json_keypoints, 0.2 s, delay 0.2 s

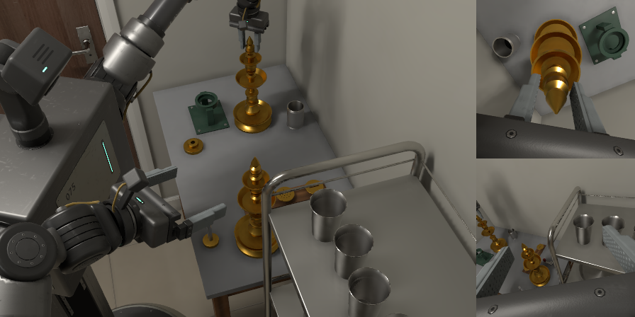R 392 -88 1432, 51 79 -35, 85 -53 5, 110. L 273 765 1083, 0 0 -100, -98 18 0, 38. Base. Camera 626 -593 2112, -20 64 -74, 97 24 -5
{"right": {"points": [330.6, -182.6, 1474.2, 336.9, -53.9, 1429.3, 447.0, -122.7, 1435.7]}, "left": {"points": [272.8, 765.2, 1202.5, 244.4, 770.4, 1082.5, 301.3, 760.0, 1082.5]}, "base": [0.0, 0.0, 0.000]}

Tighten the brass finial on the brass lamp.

{"right": {"points": [330.6, -183.2, 1474.0, 336.9, -54.5, 1429.2, 447.0, -123.3, 1435.6]}, "left": {"points": [273.2, 765.9, 1203.2, 244.3, 763.1, 1083.2, 301.7, 768.9, 1083.1]}}
